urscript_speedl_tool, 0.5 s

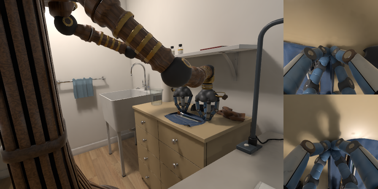R 381 328 843, 0 100 0, -97 0 26, 5, tips 0 -13 180, 13 0 180, 0 12 180, -13 0 180. L 283 325 1009, 1 100 0, 26 0 96, 5, tips 0 11 182, 10 -2 179, 1 -14 181, -10 1 183. Base. Camera 494, -1 18 98, 100 7 0

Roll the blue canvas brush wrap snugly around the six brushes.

speedl(in_tool([0.002, 0.002, -0.024, 0.07, -0.07, 0.00]), a=5) # right
rq_move(255) # right
set_thumb([0.000, 0.000, 0.000]) # right
set_index([0.000, 0.000, 0.000]) # right
set_middle([0.000, 0.000, 0.000]) # right
set_ring([0.000, 0.000, 0.000]) # right
speedl(in_tool([0.002, -0.001, -0.022, -0.06, -0.06, -0.01]), a=5) # left
rq_move(255) # left
set_thumb([0.000, 0.000, 0.000]) # left
set_index([0.000, 0.000, 0.000]) # left
set_middle([0.000, 0.000, 0.000]) # left
set_ring([0.000, 0.000, 0.000]) # left
set_base([0.000, 0.000, 0.000])
